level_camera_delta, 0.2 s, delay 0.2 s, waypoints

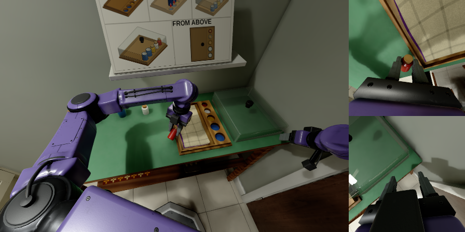R 494 492 281, 18 84 51, 95 0 -32, 60. L 2 509 340, -18 97 -14, 86 9 -50, 31. Base. Head 19 50. Camera 582, 0 77 64, 100 0 0

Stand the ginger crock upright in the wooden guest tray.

R500500499500499500500 L571480582552484479490 B501500499
